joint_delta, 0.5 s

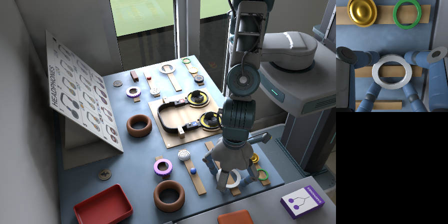R joints 21 -79 42 99 0 40 14, 432 289 12, 0 -1 -100, 72 69 -1, 66, tips 0 -42 157, 43 0 157, 0 43 157, -43 0 157. Torso joints 554. Camera 716 716 768, -19 -69 -70, -95 31 -5

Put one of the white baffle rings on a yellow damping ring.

R571447392553500553482485t500507499i488500497m500489497r512500497
